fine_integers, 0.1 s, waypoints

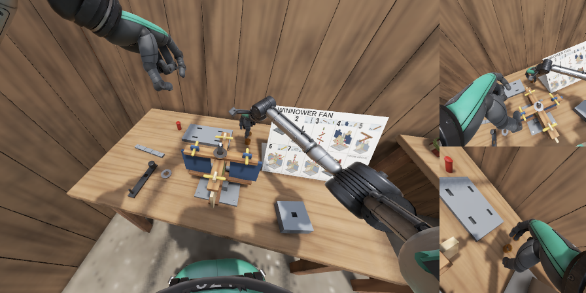R 656 -160 126, -1 1 -100, 100 6 -1, 50, tips 15 15 124, 24 80 125, 7 80 125, -10 40 66, -21 39 60. L 455 68 451, -10 -37 -92, -96 27 -1, 35, tips 15 -13 111, 15 -81 112, 6 -44 74, -10 -40 66, -21 -39 59. Base. Head -3 41. Camera 123 -5 591, 68 -4 -73, -6 -100 1
65584,-15969,12564,-21503,-22743,17,5018,1483,1451,12439,2415,7967,12502,664,7971,12507,-970,4005,6625,-2142,3850,6016,45469,6837,45069,16922,-22451,3430,3508,1492,-1252,11115,1526,-8139,11216,647,-4379,7407,-965,-3989,6583,-2145,-3910,5920,0,0,0,-591,7236

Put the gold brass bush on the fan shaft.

69031,-18895,8156,-24578,-19546,-42,4968,1490,1428,12438,2413,7973,12499,662,7976,12503,-972,4011,6629,-2129,3846,6023,45476,6832,45045,16916,-22449,3430,3479,1578,-1278,11067,1553,-8146,11144,623,-4369,7289,-973,-4142,6455,-2100,-3909,5935,-1,8,5,-587,7237
